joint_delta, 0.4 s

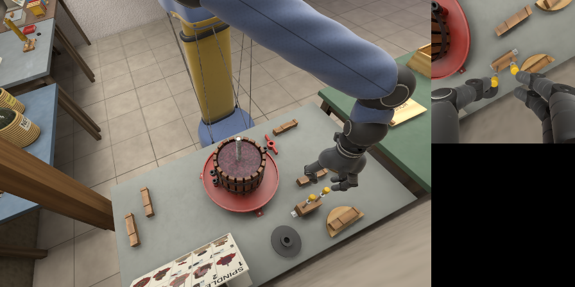R joints 95 12 -125 61 -61 18 95, 978 -116 984, 3 -3 -100, 67 75 0, 38, tips 0 -31 177, 15 30 178, -15 29 178. Torso joints 884. Base. Camera 1077 -493 1631, -54 18 -82, 47 88 -11

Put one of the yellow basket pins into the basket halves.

R462471509451505466436499t500500500i500500499m500500500 T511 B500500500
